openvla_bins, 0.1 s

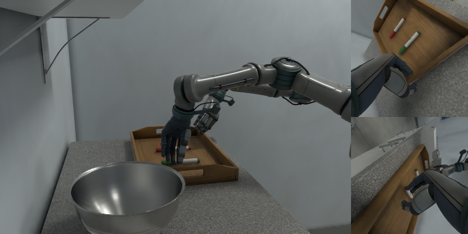R 103 48 1306, -62 74 26, 9 39 -92, 32, tips 15 24 122, 21 71 123, 4 71 123, -12 71 119, -28 73 108. L 9 127 964, -9 98 -16, 25 -13 -96, 29, tips 15 -26 122, 21 -68 123, 4 -70 123, -12 -69 120, -27 -73 108. Camera 455, 0 -97 -25

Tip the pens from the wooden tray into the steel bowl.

126 135 129 128 128 129 87 128 128 128 128 128 128 128 128 128 128 128 128 128 128 128 126 135 130 128 128 128 43 128 135 130 128 125 129 128 126 129 128 128 128 128 128 128
